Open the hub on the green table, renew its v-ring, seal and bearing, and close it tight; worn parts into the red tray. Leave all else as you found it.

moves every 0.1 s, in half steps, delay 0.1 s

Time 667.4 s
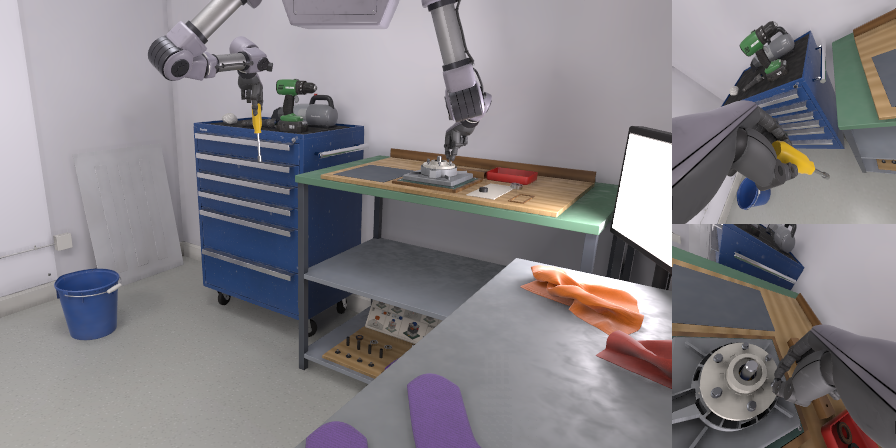C517 R603574711493600502477497597000t515537624i521555625m505545565r488543557l472539552e588521611 L434538716500600500497500400020t515472624i522437625m505438625r488457556l472460550e392497620

hold
R500500500
R498498500
R498498498
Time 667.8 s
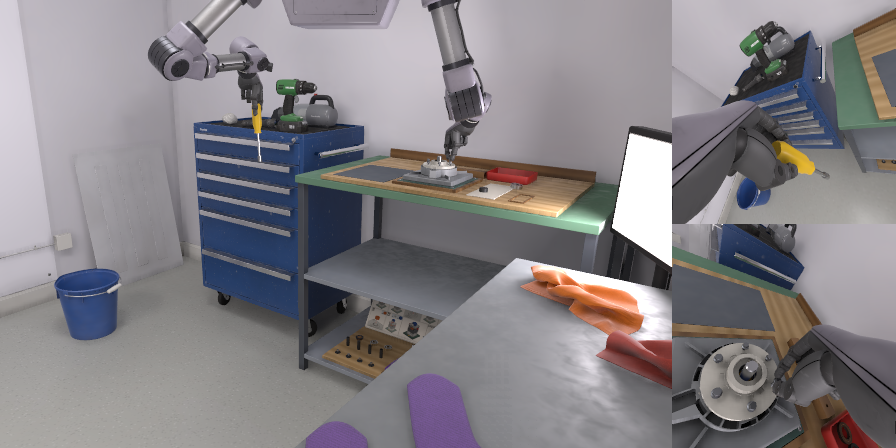C517 R603574711493600501477497597000t515537624i521555625m505545565r488543557l472539552e588521611 L434538716500600500497500400020t515472624i522437625m505438625r488457556l472460550e392497620

hold
hold
hold
R500502500
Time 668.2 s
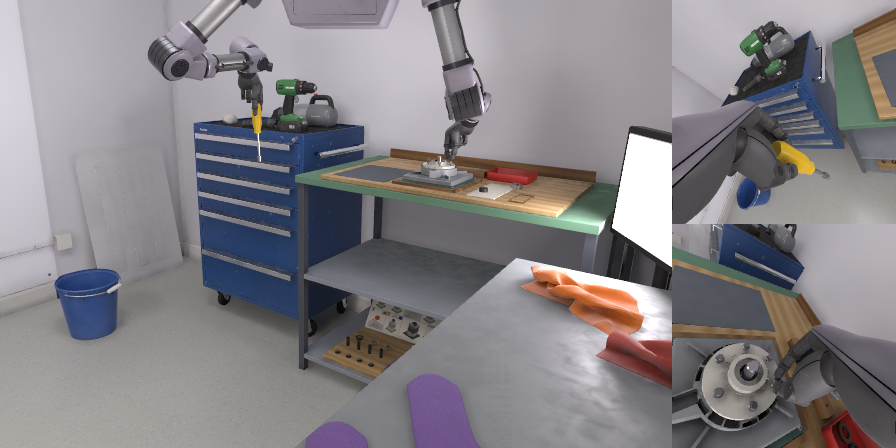C517 R603574711493600501477497597000t515537624i521555625m505545565r488543557l472539552e588521611 L434538716500600500497500400020t515472624i522437625m505438625r488457556l472460550e392497620

hold
R500504500
R500504500
hold
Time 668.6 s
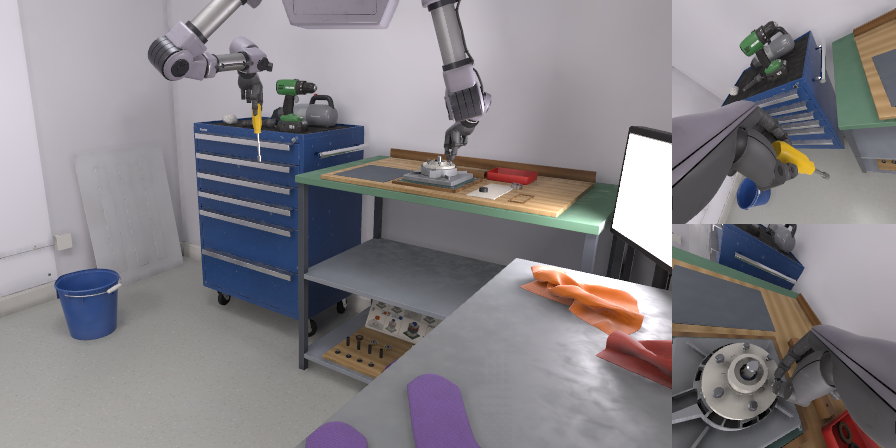C517 R603574711493600502477497597000t515537624i521555625m505545565r488543557l472539552e588521611 L434538716500600500497500400020t515472624i522437625m505438625r488457556l472460550e392497620

hold
R500500498
R500498498
Rt501507498i500495499
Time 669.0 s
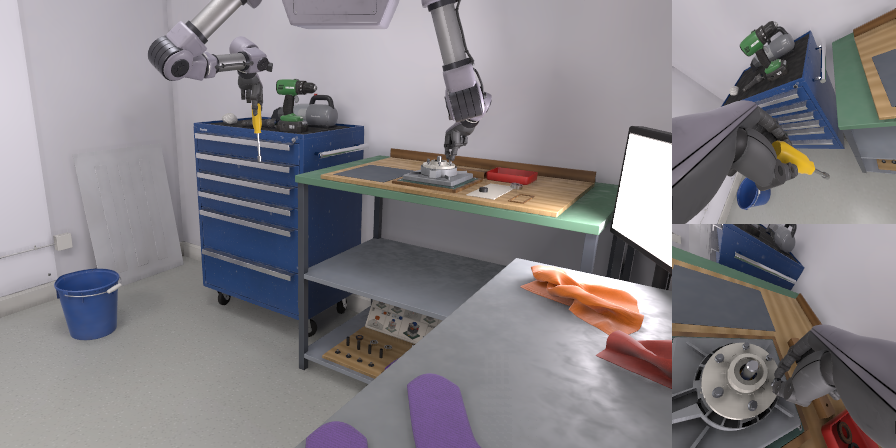C517 R603574711493600501477497597000t515537624i521555625m505545565r488543557l472539552e588521611 L434538716500600500497500400020t515472624i522437625m505438625r488457556l472460550e392497620

hold
hold
R502500500
hold
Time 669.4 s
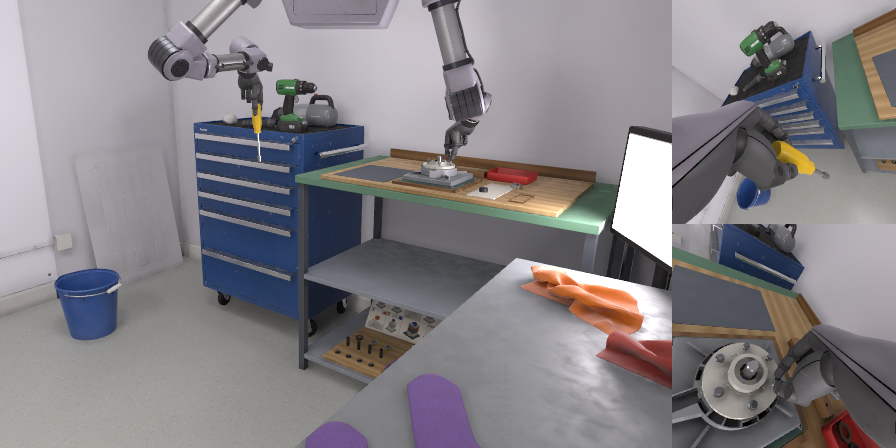C517 R603574711493600501477497597000t514537624i521555625m505545565r488543557l472539552e588521611 L434538716500600500497500400020t515472624i522437625m505438625r488457556l472460550e392497620

R500502500
R500504500
R500506500
hold
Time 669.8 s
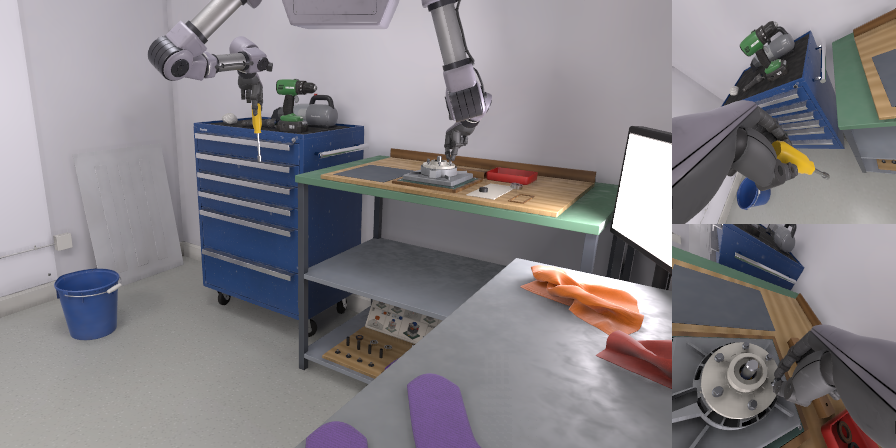C517 R603574711493600502477497597000t514537624i521555625m505545565r488543557l472539552e588521611 L434538716500600500497500400020t515472624i522437625m505438625r488457556l472460550e392497620

hold
hold
R498502500
R498498500
